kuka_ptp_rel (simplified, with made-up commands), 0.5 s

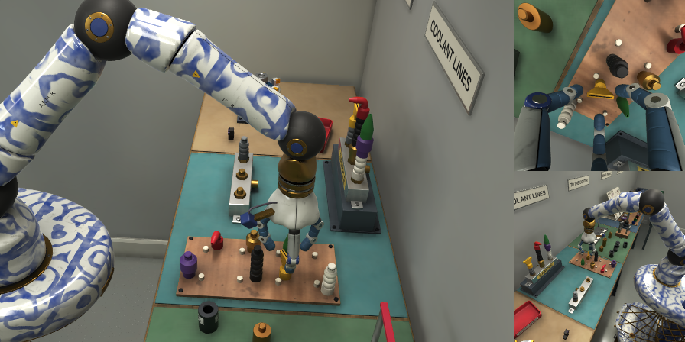R joints -34 39 -35 89 24 60 -107, 561 92 77, 0 0 -100, -17 99 0, 55, tips 0 -36 146, 31 18 147, -31 18 146. Torso joints 521. Base. Camera 573 -573 760, -9 79 -61, 99 15 4

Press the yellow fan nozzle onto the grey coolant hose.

PTP_REL {A1 0.13, A2 3.97, A3 0.81, A4 2.45, A5 3.42, A6 -5.49, A7 -2.26}
GRIP(28.3)
SET_thumb({thumb_x 0.0, thumb_y 11.6, thumb_z -1.0})
SET_index({index_x -11.5, index_y -6.7, index_z -1.9})
SET_middle({middle_x 9.8, middle_y -5.8, middle_z -1.1})
